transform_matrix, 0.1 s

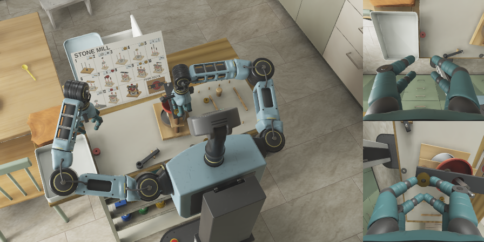R 412 -25 195, 0 0 -100, 100 5 0, 21, tips 18 -18 130, 19 19 130, -19 6 126, -19 -6 126. L 403 360 300, 0 -1 -100, 0 -100 1, 31, tips 19 23 131, 19 -24 131, -19 -24 131, -19 24 131. Base. Camera -532 362 1649, 51 -21 -83, -37 -93 1
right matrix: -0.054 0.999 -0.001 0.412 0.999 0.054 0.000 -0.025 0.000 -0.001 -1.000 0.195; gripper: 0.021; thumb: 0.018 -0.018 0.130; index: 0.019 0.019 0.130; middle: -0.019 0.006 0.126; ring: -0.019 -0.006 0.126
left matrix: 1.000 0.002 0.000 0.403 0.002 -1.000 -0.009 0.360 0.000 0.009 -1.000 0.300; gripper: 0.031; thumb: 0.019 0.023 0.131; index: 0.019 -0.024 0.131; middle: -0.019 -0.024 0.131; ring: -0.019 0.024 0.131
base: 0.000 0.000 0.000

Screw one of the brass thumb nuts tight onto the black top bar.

right matrix: 0.550 0.835 -0.002 0.400 0.835 -0.550 0.000 -0.021 -0.002 -0.002 -1.000 0.196; gripper: 0.006; thumb: 0.018 -0.005 0.126; index: 0.019 -0.004 0.121; middle: -0.019 -0.003 0.122; ring: -0.019 0.003 0.122
left matrix: 1.000 0.002 0.001 0.403 0.002 -1.000 -0.009 0.360 0.001 0.009 -1.000 0.300; gripper: 0.032; thumb: 0.019 0.024 0.131
